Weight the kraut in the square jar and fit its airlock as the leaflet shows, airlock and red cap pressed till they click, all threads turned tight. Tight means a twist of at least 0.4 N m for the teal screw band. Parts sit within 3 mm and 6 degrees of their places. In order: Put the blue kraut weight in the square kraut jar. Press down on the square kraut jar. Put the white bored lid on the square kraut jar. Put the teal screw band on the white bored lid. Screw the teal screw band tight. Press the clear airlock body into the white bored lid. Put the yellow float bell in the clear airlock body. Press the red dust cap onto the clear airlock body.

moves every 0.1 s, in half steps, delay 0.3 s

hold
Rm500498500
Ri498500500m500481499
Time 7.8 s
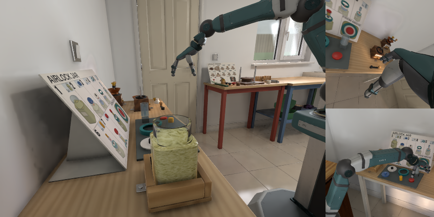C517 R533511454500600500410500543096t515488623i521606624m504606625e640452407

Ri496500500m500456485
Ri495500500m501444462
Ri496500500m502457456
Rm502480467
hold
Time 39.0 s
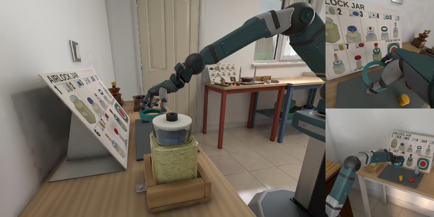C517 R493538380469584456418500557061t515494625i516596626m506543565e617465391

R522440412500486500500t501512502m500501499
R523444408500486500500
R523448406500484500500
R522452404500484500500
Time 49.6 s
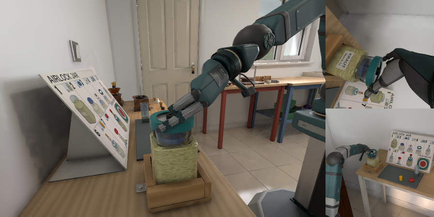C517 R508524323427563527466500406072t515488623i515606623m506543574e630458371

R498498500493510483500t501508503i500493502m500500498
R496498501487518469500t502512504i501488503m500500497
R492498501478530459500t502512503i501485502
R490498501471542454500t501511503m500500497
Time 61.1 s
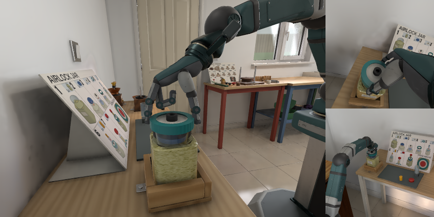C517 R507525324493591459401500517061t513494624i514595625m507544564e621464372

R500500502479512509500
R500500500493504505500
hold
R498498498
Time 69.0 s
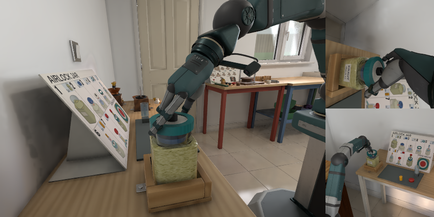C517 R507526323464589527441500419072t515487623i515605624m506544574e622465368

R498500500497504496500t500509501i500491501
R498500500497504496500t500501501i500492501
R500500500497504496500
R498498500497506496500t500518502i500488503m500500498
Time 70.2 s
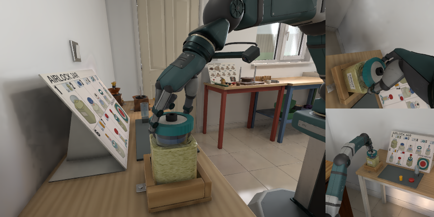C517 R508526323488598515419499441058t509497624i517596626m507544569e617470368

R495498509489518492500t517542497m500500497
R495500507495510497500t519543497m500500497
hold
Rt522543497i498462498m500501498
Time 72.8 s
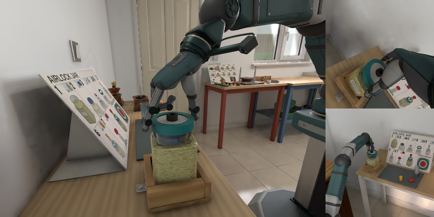C517 R508526322497600505410500456072t515488623i515605624m506544574e616470368

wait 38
R497478505500502498500t500508502i500492502
R494458513498506498500t500518502i500482502
R491464538494514499500
R489480560492520499500t500512500i500488500
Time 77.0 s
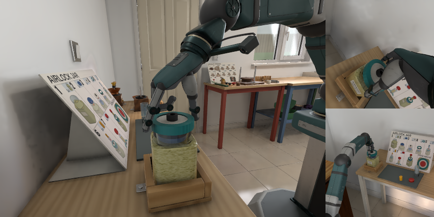C517 R508525322497600505410500456072t515488623i515605624m506544574e616470368

R485494577490526499500t500510500i500490500
R484502585488530500500t500503500i500496500
R485504589486532500500t500516499i501484499m500500498
R485504591486532502500t500504500i500497500m499500500
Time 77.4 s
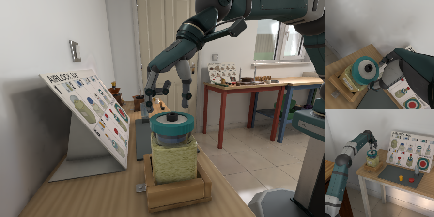C517 R505519334498600499405498470043t515507625i515586625m506544574e617468373

R485506591486530502500
R485508591488530502500i499505500m500500501
R483510591486530502500
R483508591486530502500
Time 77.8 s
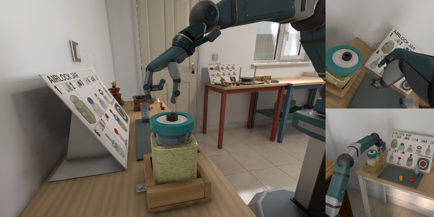C517 R502520352496599489400496494031t515515625i516578626m506544574e620464380

R485508593486530502500
R485510593486530504500
R485512591486530504500
R485512591486530504500
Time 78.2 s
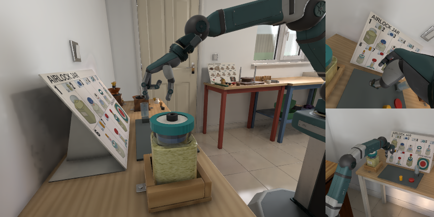C517 R499522371491598480402495518034t515513625i515580625m506544574e620463387

R485512593486530504500
R485512593486530504500
R485514593485530506500
R485518593485530506500
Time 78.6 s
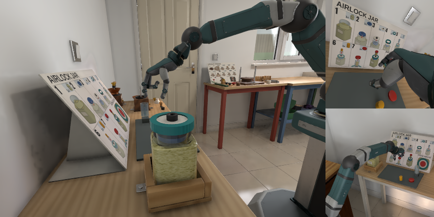C517 R495524388484595473408495538034t515513625i515580625m506544574e619463391

R483518593487530506500
R483518591487528506500
R485518579489524508500
R487516565491520507500
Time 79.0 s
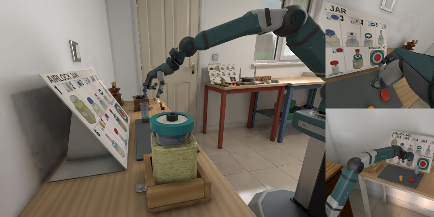C517 R491527410472590467421498561034t515513625i515580625m506544574e617466400

R491516548493514505500
R491514536494510503500
R493510519496506503500
R495508509498504502500
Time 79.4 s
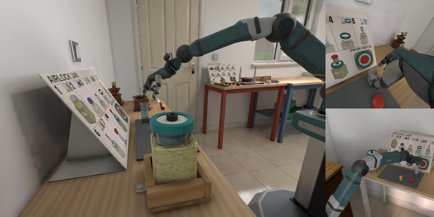C517 R488531423463586465431499572034t515513625i515580625m506544574e614469404

hold
R500502502
hold
hold
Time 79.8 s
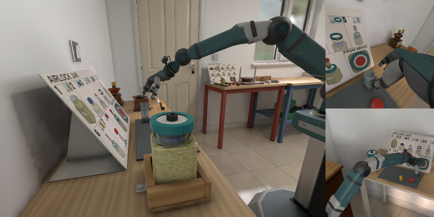C517 R487533427460585465434500575034t515513625i515580625m506544574e613471406

hold
R493518493500498500500
R486536486
R482544484500496500500
R484538484
R488528488500498500500
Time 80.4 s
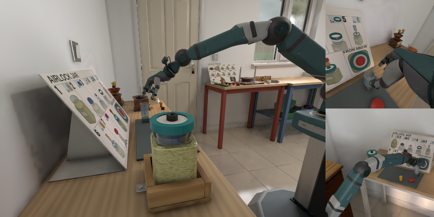C517 R486534426460585465433500575034t515513625i515580625m506544574e612472406

R493520491
R495508497
hold
R500500500
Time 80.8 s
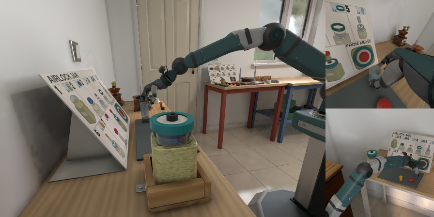C517 R483543423462585464432500573034t515513625i515580625m506544574e608477405

hold
Rt500506500i500495500
hold
Ri500495500
Rt499505500i500495500
Rt499505500i500495500
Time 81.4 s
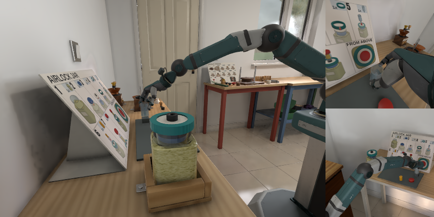C517 R482544422462585464432500573031t515515625i515578625m506544574e608478405

Ri500495500
Rt500505500i500495500
Rt500503499i500497499
Rt501507498i501494499m500500497
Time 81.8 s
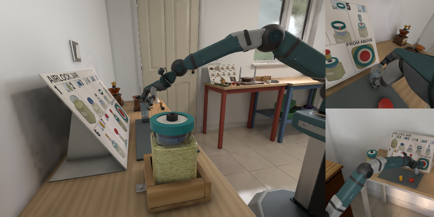C517 R482544422462585464432500573023t515521625i515573625m506544574e608478405

hold
R500496500t501508499i501493499m500500497
R500478500m500500497
R501458496t500506499m500500497
R508450475500496500500m500500497
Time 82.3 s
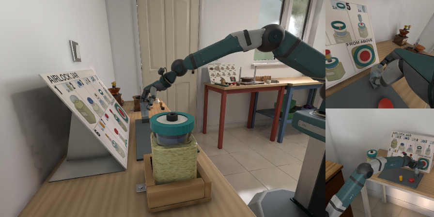C517 R482544422462585464432500573020t515523624i515572625m506544572e608477405

R513448452500492500500
R518448431500490500500m500500497
R522448418500488500500
R524450412500486500500
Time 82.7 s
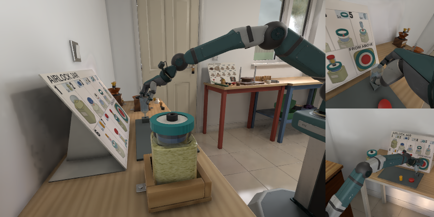C517 R483535419462585463430500572020t515522624i515571625m506544568e611473403

R523452408500486500500t501507499m500501498
R523454406500486498500
R523454406500486498500
R523456406500486500500
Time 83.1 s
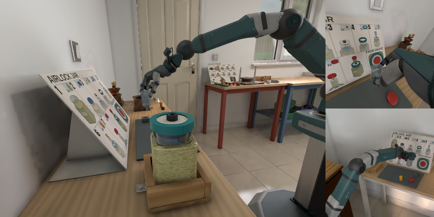C517 R487525404465585461425500566020t515522624i515571625m506544566e616467398

R525454405500486500500
R525456405500486498500
R524458403500484500500
R524460403500484500500
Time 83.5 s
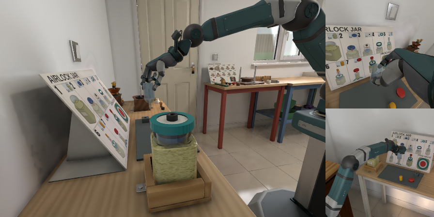C517 R493514381470585457418500557021t515523624i515571625m506545564e623460390

R524462403500484500500
R524464402498484500500
R526468399498484500500
R526472399500484500500
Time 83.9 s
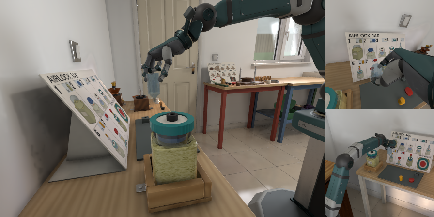C517 R499505360475585454412500547021t515523624i515571625m506545564e627458384

R524478402500484498500
R521490410500486500500
R521504422500488500500
R515516447500492500500
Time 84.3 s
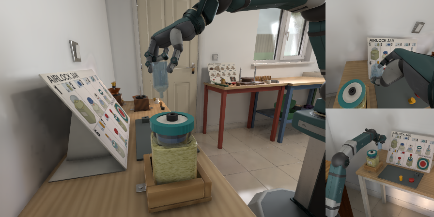C517 R504498339481585451407500536021t515523624i515571625m506545564e628458378

R508524471500496500500
R504518485
hold
hold
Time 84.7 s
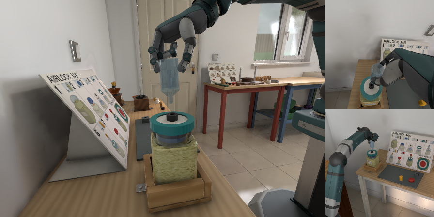C517 R508499326485585450404500528021t515523624i515571625m506545564e628458375

hold
R500500500500500500500t501515497i502485497m500499501
Rt502527492i503473491
Rt503536487i505465486
Rm500501499
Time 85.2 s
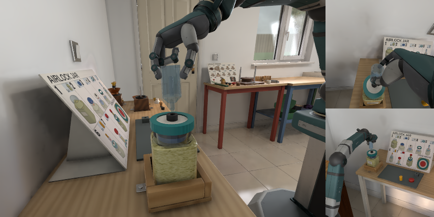C517 R508501324486585449404500528021t515523624i515571625m506545564e628459375

Rt503536486m500501498
Ri505465486
hold
R502506500501498504500
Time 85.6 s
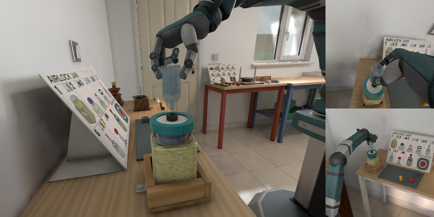C517 R508501324486585449404500528019t514524624i516570625m506545564e628459375

R502512500501496508500
R502516500
R500518500
R500512500
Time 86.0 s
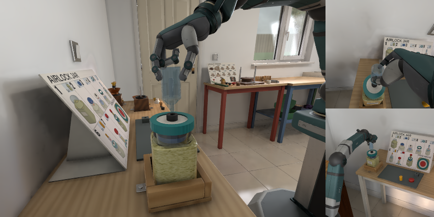C517 R508503324484585450404497526018t514524624i515570625m506545563e629458375

hold
hold
hold
hold
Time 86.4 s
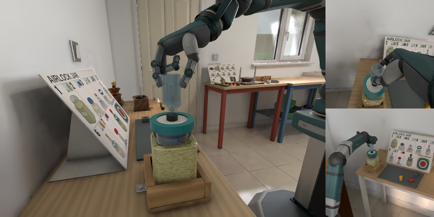C517 R508505324484585450403497526018t514524624i515570625m506545563e629458375

hold
R500508500
R500516500
R498518502
R498514502
R500514500
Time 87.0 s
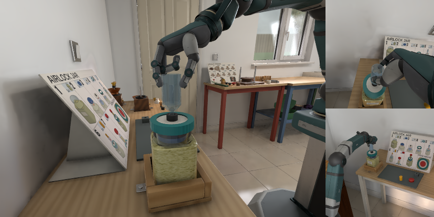C517 R508506324484585450403497526018t514524624i515570625m506545563e629458375

R498518500
R498522500
R498526500
hold
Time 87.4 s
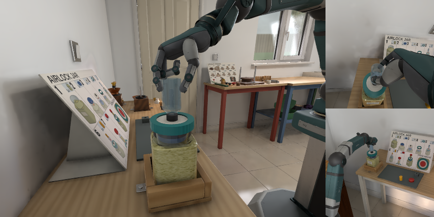C517 R508508324483584449404496526018t516524624i515570625m506545563e629458375

hold
hold
R498516500
R498508500
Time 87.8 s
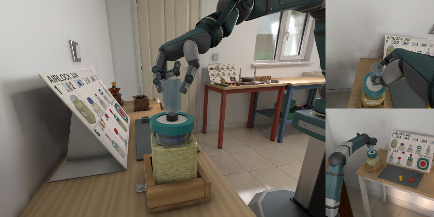C517 R509508324482584449404496526018t517524624i515570625m506545563e629458375

R498502500
R498498500
R498498500
R498498500
hold
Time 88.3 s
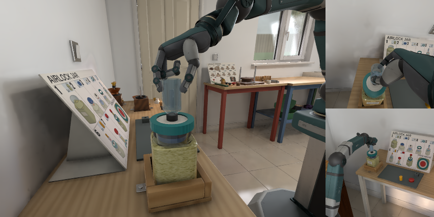C517 R508508324483585450403496526018t516524624i515570625m506545563e629458375

hold
Rt502519495i503482495
Rt500501500i500500501
Rt500498500i500502500
Rt500497500i500504500
Rt500490499i500510499m500499503
Rt500490500i501511500m500499506
Rt500493500i501505500
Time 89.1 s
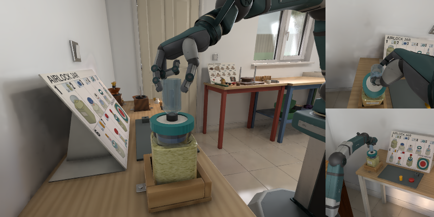C517 R508508324484585450403497526023t516521625i514572626m506545563e629458375

Rt500498500m500500506
Rt500501500i500498500m500500505
Rm500500505
Rt500501500
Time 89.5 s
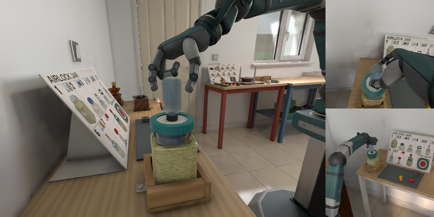C517 R508508324484585450403497526036t515512624i515581625m506544569e629458375

hold
hold
R504480512500502500500t500505500i500495500
R508464527500504500500
R513470551500508500500i500495500
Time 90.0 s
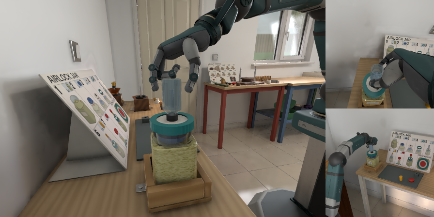C517 R508508324484585450403497526034t516513624i515580625m506544574e629458375

R512490571500510500500t499500500i500499500
R512514585500514500500t500507499i501492499m500500499
R512534595500516498500t500503500i500499500m499500500
R510546600500516498500t501508499i501491499m500500499
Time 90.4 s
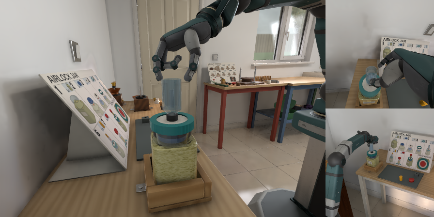C517 R510502330482585450404497529027t516517624i515575625m506544574e632455377

R510548600502516498500t499499500i499503500m500500501
R510548600502516498500
R508548598500518498500t499497501
R508552598500518498500
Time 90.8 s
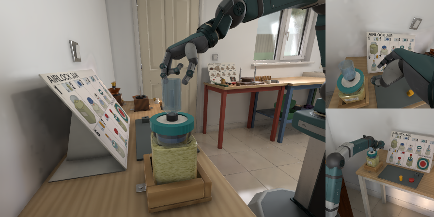C517 R513510352476584452409497541019t516523624i516569625m506544574e638451385

R508552598500516498500
R508552598500518500500
R508554598500518500500
R508556596500516498500
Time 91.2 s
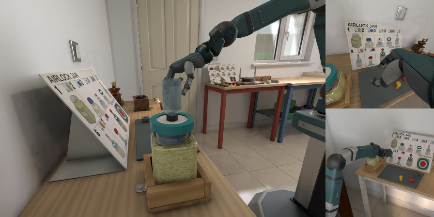C517 R514519370472585455414499551024t515520624i515574625m506544575e639450388

R507556592500516498500
R506552582500514500500
R504548570500512500500
R501538550500508498500
